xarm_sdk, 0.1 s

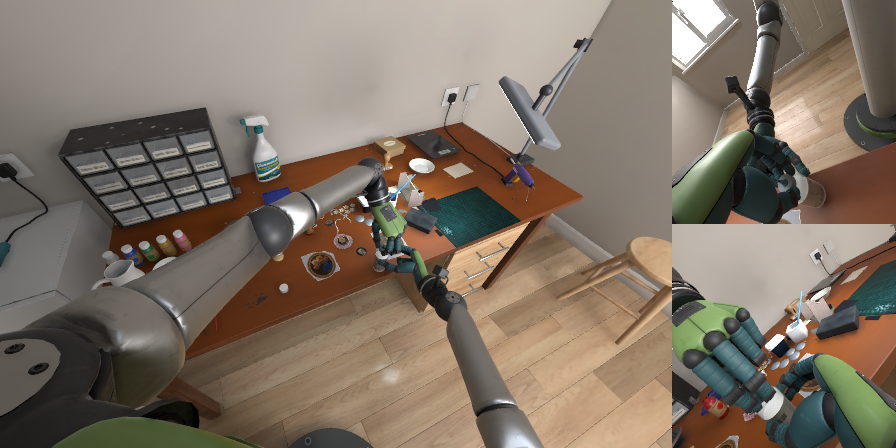R 612 98 59, 1 96 -27, 100 -1 -1, 31, tips 16 22 125, 24 69 125, 6 67 124, -10 43 56, -22 42 51. L 608 111 98, -1 0 -100, 50 87 -1, 14, tips 19 -32 124, 24 -59 125, 6 -62 125, -10 -43 56, -22 -42 51. Camera 122 33 702, 62 29 -73, 42 -91 0
right.set_servo_cartesian([611.7, 98.5, 59.2, -178.9, -74.6, 88.5])
right.set_gripper_position(272)
right.move_thumb(16.0, 21.9, 124.6)
right.move_index(23.5, 68.6, 125.3)
right.move_middle(6.5, 66.7, 124.5)
right.move_ring(-10.4, 42.6, 55.9)
right.move_little(-21.8, 41.7, 51.2)
left.set_servo_cartesian([608.0, 110.9, 98.2, -179.5, -0.4, 150.2])
left.set_gripper_position(123)
left.move_thumb(18.5, -31.9, 123.6)
left.move_index(23.9, -59.3, 124.8)
left.move_middle(6.1, -62.3, 125.4)
left.move_ring(-10.1, -43.1, 55.8)
left.move_little(-21.8, -41.8, 50.8)

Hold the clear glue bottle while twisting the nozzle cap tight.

right.set_servo_cartesian([611.6, 98.6, 58.8, -179.0, -74.6, 89.0])
right.set_gripper_position(137)
right.move_thumb(13.9, 43.9, 118.6)
right.move_index(22.4, 58.2, 123.0)
right.move_middle(6.4, 60.7, 123.5)
right.move_ring(-10.5, 42.3, 56.0)
right.move_little(-21.1, 40.8, 51.9)
left.set_servo_cartesian([608.0, 110.9, 97.2, -179.5, -0.4, 148.2])
left.set_gripper_position(2)
left.move_thumb(7.8, -55.7, 113.7)
left.move_index(21.8, -48.5, 120.8)
left.move_middle(6.1, -49.2, 120.3)
left.move_ring(-10.2, -43.4, 55.6)
left.move_little(-21.3, -41.4, 51.2)
